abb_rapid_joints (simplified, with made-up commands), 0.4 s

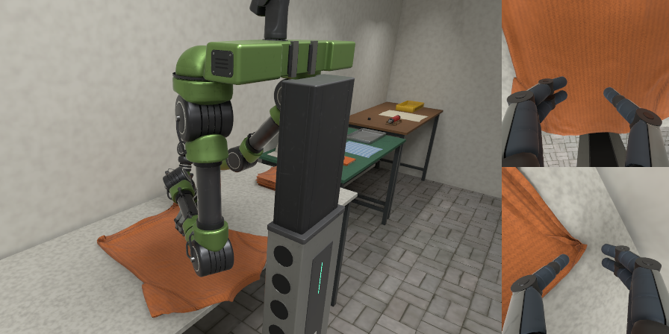R joints 3 34 54 19 -97 24, 717 -216 896, 47 -1 -88, 75 -52 41, 48, tips 0 -33 146, 12 32 147, -12 32 147. L joints -26 -13 125 35 -93 108, 353 29 947, 14 0 -99, -21 -98 -3, 54, tips 0 36 146, 12 -35 147, -12 -35 147. Torso joints 715. Base. Camera -549 850 1670, 57 -74 -36, -79 -62 3
T_ROB_R: MoveAbsJ [2.9,34.3,54.5,18.7,-96.9,24.2], v10, fine, tool0;
T_ROB_R: g_MoveTo 47.7;
T_ROB_R: Set_thumb [0.0,-33.0,145.6];
T_ROB_R: Set_index [11.5,31.7,146.6];
T_ROB_R: Set_middle [-11.5,31.8,146.6];
T_ROB_L: MoveAbsJ [-25.9,-13.5,124.6,35.3,-92.8,108.4], v10, fine, tool0;
T_ROB_L: g_MoveTo 53.9;
T_ROB_L: Set_thumb [0.0,36.2,145.8];
T_ROB_L: Set_index [11.5,-35.0,146.8];
T_ROB_L: Set_middle [-11.5,-34.6,147.1];
Set_torso [714.6];
Set_base [0.0,0.0,0.0];

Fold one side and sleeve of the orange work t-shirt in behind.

T_ROB_R: MoveAbsJ [4.4,34.9,55.5,26.5,-98.6,36.7], v80, fine, tool0;
T_ROB_R: g_MoveTo 51.4;
T_ROB_R: Set_thumb [0.0,-35.3,145.6];
T_ROB_R: Set_index [11.5,33.4,146.6];
T_ROB_R: Set_middle [-11.5,33.6,146.5];
T_ROB_L: g_MoveTo 54.5;
T_ROB_L: Set_thumb [0.0,36.5,145.9];
T_ROB_L: Set_index [11.5,-35.2,146.8];
T_ROB_L: Set_middle [-11.5,-34.2,147.2];
